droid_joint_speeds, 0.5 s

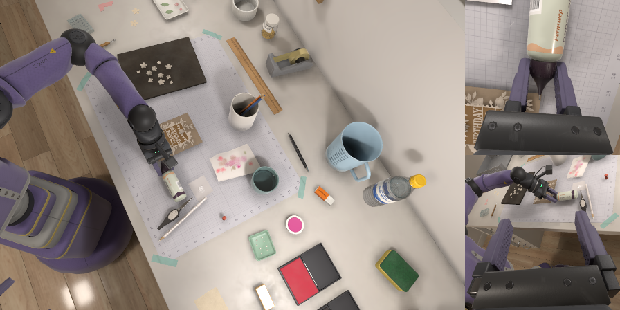R joints 51 47 7 126 -69 79 14, 328 -115 1075, 32 91 -26, 84 -40 -37, 68. L joints 61 74 -68 110 -98 49 -11, 395 218 781, 37 -36 -86, -68 -73 2, 25. Torso joints 248. Camera 560 30 1627, 0 32 -95, 95 29 10

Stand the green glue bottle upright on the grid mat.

[0.00, 0.00, 0.00, 0.00, 0.00, 0.00, 0.00, 0.00, 0.07, 0.13, 0.15, 0.09, 0.31, 0.07, 0.71, 0.69, 0.000]
